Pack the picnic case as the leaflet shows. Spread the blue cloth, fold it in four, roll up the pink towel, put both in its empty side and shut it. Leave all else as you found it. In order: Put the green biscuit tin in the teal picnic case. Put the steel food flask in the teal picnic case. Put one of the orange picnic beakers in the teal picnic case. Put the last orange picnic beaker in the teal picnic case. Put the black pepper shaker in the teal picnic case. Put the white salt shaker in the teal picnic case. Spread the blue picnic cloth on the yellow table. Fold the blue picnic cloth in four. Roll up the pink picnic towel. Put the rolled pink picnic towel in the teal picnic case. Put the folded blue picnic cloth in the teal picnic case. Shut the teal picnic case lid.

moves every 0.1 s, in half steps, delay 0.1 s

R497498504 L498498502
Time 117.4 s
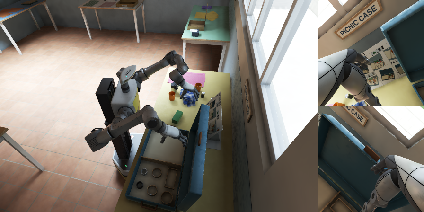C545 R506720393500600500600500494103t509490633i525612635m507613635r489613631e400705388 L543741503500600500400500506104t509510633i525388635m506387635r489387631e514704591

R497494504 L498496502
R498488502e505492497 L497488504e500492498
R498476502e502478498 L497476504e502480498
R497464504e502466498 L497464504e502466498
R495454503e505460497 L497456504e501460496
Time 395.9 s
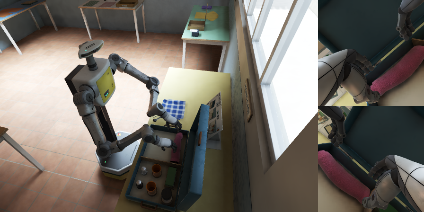C545 R501794425518598499598482494057t513514634i525587635m507587635r489588631e385779419 L512795468516599493410517539058t513486634i525412635m506412635r489412631e468755571

R497498504
Rt500501500
R496498514t501504500i500497501m500497501r500496500 L496498514t501496500i500504500m500504500r500504500
R494498529t500506499i499497500m500499500 L494498531t500494500i500503500m500502500
R490498559500500502500t501518497i499490499m500495499 L488498559500500502500t501480497i499511499m500505499
R484498589499498504500t500502500i500499500m500499500 L484498589502500502500t500499500i500501500m500502500e503508579
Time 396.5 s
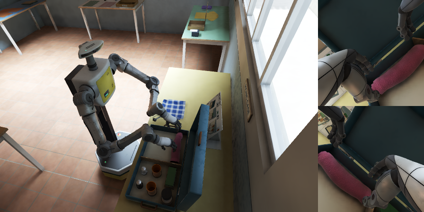C545 R501795428518598499598482494052t513517634i525585635m506586636r489585631e385780420 L512795471516599493410517539052t513483634i525415635m506415635r489415631e468755573

R481498608499498504500t499495501m500499501 L481500608501500504500e500506599
R480500616499498504500 L480500616501500504500e495504606
R480500616501500504500 L478500616503498505500e489504606
R480500614501500504500t500499500 L478500616503498505500e485498607
R480500614501498504500m500500499 L478502616e479494608
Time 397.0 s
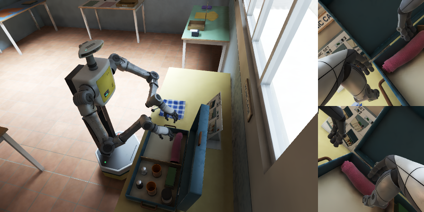C545 R496795454515599499599485494050t513518634i525584635m506584636r489585631e388786432 L507795497514599494409515539049t513482634i525416635m506416635r489415631e467758598

R480500614499498506500 L478502616503500505500e475488610
R480500616 L478502616503500506500e471482607
R480498614499498504500e527506554 L478500616e467476606
R480500614501498504500e537492525 L478500616501498504500e461470608
R480502612501498504500e547480509 L478502614503498505500
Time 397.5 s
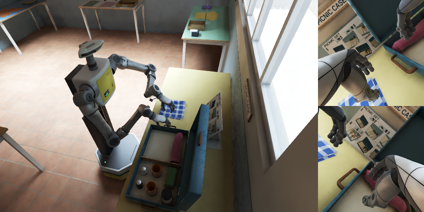C545 R491795484511599499599489495050t513518634i525584635m506584635r489585631e392790448 L501796526510599495409511539049t513482634i525416635m506417635r489415631e459754627

R481508610501500504500e551476509 L480506612503500505500
R483514611501500504500e557472510 L483514611503500505500
R484524611501498506500e563466509 L484524611
R487532607e555474528 L487532609501498504500
R490542602501500504500e531492553 L489542606501500504500
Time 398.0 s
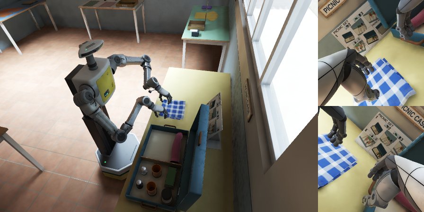C545 R486798513507600499600493496050t513518634i525584635m506584635r489585631e406784451 L496799556507600497408508538049t513482634i525416635m506416635r489415631e445744653

R492550602503500505500e514504573 L492548602501500504500
R492554598e508506576 L492554598503500505500
R493556592501498504500 L493558592
R496558570 L496558572502500502500
R498556544 L496558544
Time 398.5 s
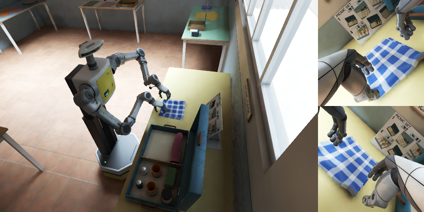C545 R484812539503600499600497496050t513518634i525584635m506584635r489585631e410784468 L494812582503600499408503538049t513482634i525416635m506417635r489415631e430735668

R497552520 L497552520
R497546504 L497544506
R496530497 L498528500
R496514497 L498512498
hold
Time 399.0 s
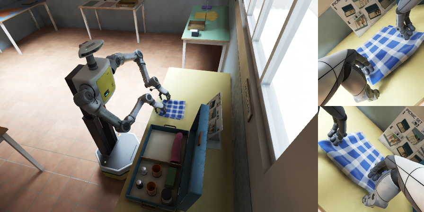C545 R484824545503600499600497496050t513518634i525584635m506584635r489585631e408786473 L494825589502600499408503538049t513482634i525416635m506417635r489415631e425740668

hold
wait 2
L496498497
R499498494 L497498495
L499498494
L499498496
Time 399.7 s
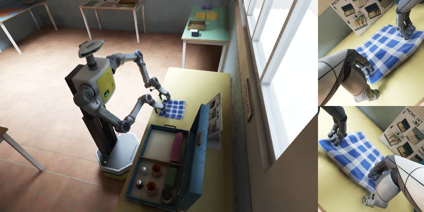C545 R484825545503600500600497496050t513518634i525584635m506584635r489585631e407786473 L494825589503600499408503538049t513482634i525416635m506417635r489415631e425741668

hold
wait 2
R498500498
R498504498 L498500498
R498506498 L498504498
R498506498 L498504500
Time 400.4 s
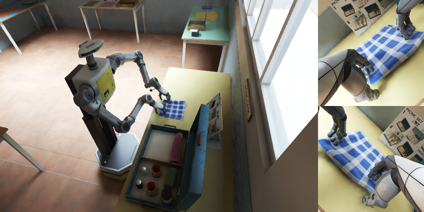C545 R484825545503600500600497496050t513518634i525584635m506584635r489585631e407786473 L494825588503600499408503538049t513482634i525416635m506417635r489415631e425741667

R498506498 L498504500
Rm500500501 L498504500m500499500
hold
Rt500501500m500501501 L498504500
Rt501504500i500496500m500497501r500496500 Lt501497500i500504500m500503500r500504500
Rt501505500i500495500m500496501r500495500 Lt501496500i500505500m500504501r500505500
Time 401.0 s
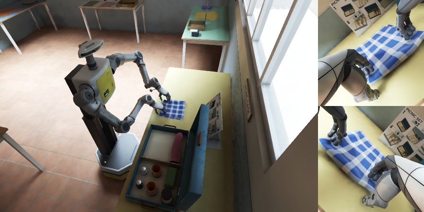C545 R484826545504600500600496496049t513518634i525583635m507583635r489585631e407786473 L494826588503600499408503538049t513482634i525416635m506417635r489416631e425742667

Rt501505500i500495500m500496500r500495500 Lt501496500m500504501r500505500
Rt501504500i500495500m500495500r500495500 Lt501496500i500505500m500504500r500505500
R496504499t501504500i500495500r500495500 Li500505500m500505500r500505500
Rt501504500i500494500m500496501r500495500 Lt500497500i500505500m500505500r500505500
Rt501504500i500494500m500496501r500495500 Lt501497500i500505500m500504500r500505500
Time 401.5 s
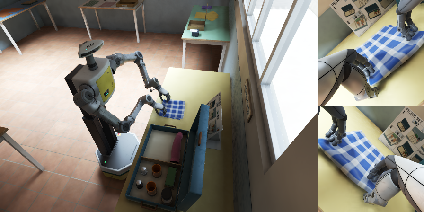C545 R484826545504600500600496496037t514525634i525577636m507579635r489576631e407786473 L494826588503600499408504538038t514476634i525421635m506422635r489423631e425742667

Rt501504500i500494500m500496500r500495500 Lt501497500i500505500m500505500r500505500
Rt501504500i500493499m500495500r500495500 Lt501497500i500505500r499505500
Rt501504500i500493499m500495500r500495500 Lt501497500i500505500m500504500r499505500
Rt501504500i500494499r500495500 Lt501497500i500505500m500504500r500505500
Rt501504500i500495500m500496501r500494500 Lt501496500i500506500m500504500r500505500
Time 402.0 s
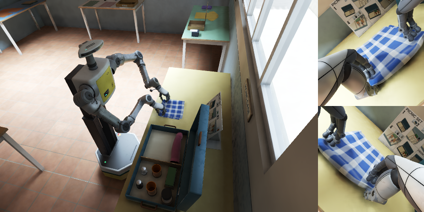C545 R484826545504600500600496496025t515530634i525571636m507573635r489569632e407786473 L494826588503600499408504538029t515472634i525427636m506428635r489430631e425742667

Rt501504500i500495500m500496501r500494500 Li500506499m500504500r500505500
Rt501504500i500495500m500496501r500494500 Lt501496500i500506499m500504500r500505500
Rt501504500i500494500m500495500r500494500 Lt501496500i500506500m500505500r500506500
R496504497t501505500i500494500m500499500r500494500 Lt501496500r500506500
Rt501505500i499493500m500501500r500494500 Lt501495500i500506500m500505500r500506500
